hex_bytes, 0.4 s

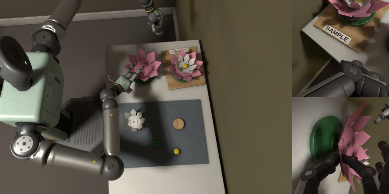R -69 1208 515, 52 52 68, 32 -85 41, 0, tips 0 -8 144, 23 77 145, 0 6 146, -23 78 145. L 100 1183 790, 49 76 -42, -75 13 -65, 0, tips 0 8 133, 23 39 43, 0 15 56, -23 40 39. Base. Camera 1291, 0 95 31, 100 0 0

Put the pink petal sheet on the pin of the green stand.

8007C48247F17FD7F9FFF800800800800800800800800800800800800800800800800800800FFF800800800800800800800800800800800800800800800
